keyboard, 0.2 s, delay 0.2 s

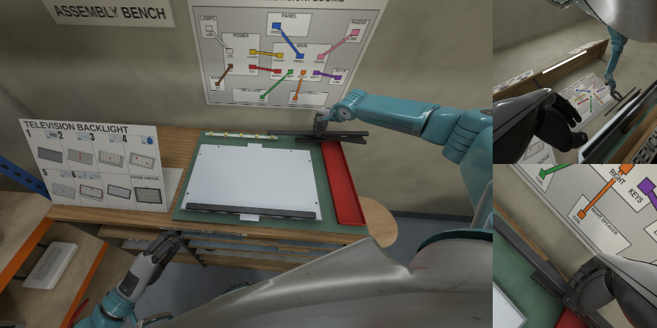R 292 517 574, 0 100 0, -2 0 100, 14, tips 15 32 124, 21 61 126, 4 61 125. L -182 507 135, 43 50 75, -25 87 -44, 20, tips 15 -29 124, 21 -64 125, 4 -64 125. Base. Head -20 52. Camera 619, 0 79 62, 100 0 0

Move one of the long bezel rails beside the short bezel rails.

R> d17 f8 w3 x14
